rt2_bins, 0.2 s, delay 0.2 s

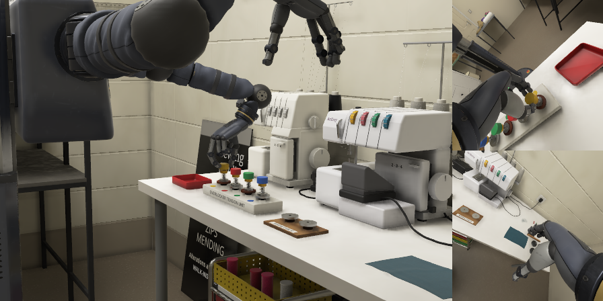R 380 -363 1138, 0 0 -100, 100 0 0, 96, tips 15 -12 123, 21 106 124, 4 106 125, -13 107 122, -28 104 102. L 554 318 836, 0 0 -100, 100 -7 0, 24, tips 15 -27 124, 24 -66 125, 6 -65 125, -10 -40 66, -21 -39 59. Base. Camera -169 -1252 1134, 42 90 -15, 91 -42 1

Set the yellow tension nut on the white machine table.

0 128 128 128 128 128 128 0 128 128 128 128 128 128 128 128 128 128 128 128 128 128 128 128 128 128 128 128 181 237 128 130 130 128 129 129 128 128 128 128 128 126 128 128 127 128 128 128
